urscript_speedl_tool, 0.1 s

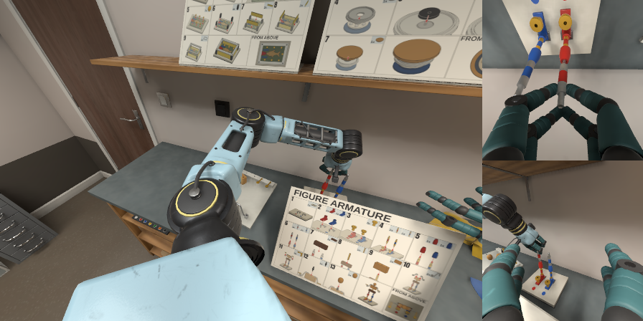R 512 315 245, -10 8 99, 100 0 10, 112, tips 19 -66 131, 19 66 131, -19 66 131, -19 -66 131. L 376 443 502, 28 84 46, -90 6 43, 6, tips 19 10 130, 19 -12 131, -19 -5 130, -19 5 130. Base. Head 72 38. Camera 652, 0 62 78, 100 0 0

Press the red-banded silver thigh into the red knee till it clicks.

speedl(in_tool([0.000, 0.000, 0.000, 0.00, 0.00, 0.00]), a=5) # right
rq_move(0) # right
set_thumb([0.000, 0.000, 0.000]) # right
set_index([0.000, 0.000, 0.000]) # right
set_middle([0.000, 0.000, 0.000]) # right
set_ring([0.000, 0.000, 0.000]) # right
speedl(in_tool([0.013, 0.002, 0.020, 0.00, 0.00, 0.00]), a=5) # left
rq_move(255) # left
set_thumb([0.000, 0.000, 0.000]) # left
set_index([0.000, 0.000, 0.000]) # left
set_middle([0.000, 0.000, 0.000]) # left
set_ring([0.000, 0.000, 0.000]) # left
set_base([0.000, 0.000, 0.00])
set_head([0.00, 0.00])
